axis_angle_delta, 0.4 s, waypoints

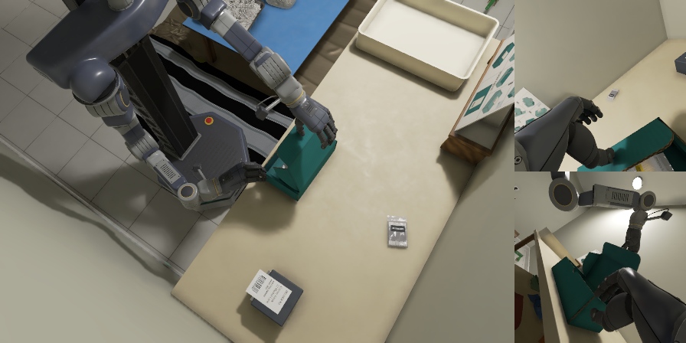R 496 -106 70, 57 55 -61, 23 60 76, 20, tips 15 29 124, 22 64 125, 4 64 125, -13 65 121, -28 67 110. L 614 20 252, 15 -1 -99, -99 5 -15, 59, tips 15 -10 124, 21 -85 126, 4 -84 125, -12 -86 122, -27 -87 110. Base. Camera 795 -418 1194, -26 26 -93, 83 56 -7

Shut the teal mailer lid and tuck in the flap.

right position: 0.1 -0.1 -1.1; rotation: -0.86 0.51 0.04 1.4; gripper: 0.6; thumb: 0.0 0.0 0.0; index: -0.1 -2.2 -0.8; middle: 0.0 0.0 0.0; ring: 0.0 0.1 0.0; little: 0.0 0.0 0.0
left position: -0.7 0.0 -2.6; rotation: 0.11 0.99 0.01 3.4; gripper: 6.2; thumb: 0.0 0.2 0.0; index: 0.0 -0.1 0.0; middle: 0.0 0.0 0.0; ring: 0.0 0.0 0.0; little: 0.0 0.0 0.0
base: 0.0 0.0 -0.1
